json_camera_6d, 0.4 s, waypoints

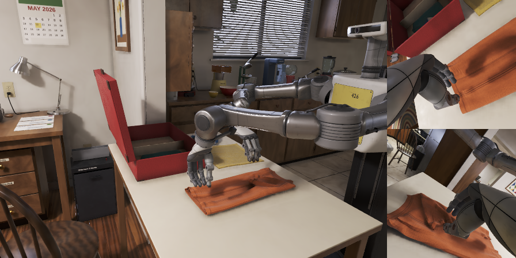R 246 120 1069, 14 99 -3, 36 -7 -93, 26, tips 15 29 134, 25 72 135, 7 72 135, -11 72 131. L 41 183 880, 15 99 -3, 50 -10 -86, 26, tips 15 -30 134, 25 -72 135, 7 -72 135, -11 -72 131. Base. Camera 522, 3 -95 -30
{"right": {"position": [0.246, 0.120, 1.069], "rotation": [0.924, -0.120, 0.363, 0.356, -0.074, -0.931], "gripper": 0.026, "thumb": [0.015, 0.029, 0.134], "index": [0.025, 0.072, 0.135], "middle": [0.007, 0.072, 0.135], "ring": [-0.011, 0.072, 0.131]}, "left": {"position": [0.041, 0.183, 0.880], "rotation": [0.854, -0.114, 0.507, 0.498, -0.105, -0.861], "gripper": 0.026, "thumb": [0.015, -0.030, 0.134], "index": [0.025, -0.072, 0.135], "middle": [0.007, -0.072, 0.135], "ring": [-0.011, -0.072, 0.131]}, "base": [0.000, 0.000, 0.000]}

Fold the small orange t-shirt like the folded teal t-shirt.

{"right": {"position": [0.241, 0.097, 1.072], "rotation": [0.971, -0.107, 0.214, 0.221, 0.051, -0.974], "gripper": 0.027, "thumb": [0.015, 0.029, 0.134], "index": [0.025, 0.072, 0.135], "middle": [0.007, 0.072, 0.136], "ring": [-0.011, 0.072, 0.131]}, "left": {"position": [0.060, 0.153, 0.882], "rotation": [0.788, -0.120, 0.603, 0.607, -0.004, -0.794], "gripper": 0.026, "thumb": [0.015, -0.029, 0.134], "index": [0.025, -0.072, 0.135], "middle": [0.007, -0.072, 0.135], "ring": [-0.011, -0.072, 0.131]}, "base": [0.000, 0.000, 0.000]}
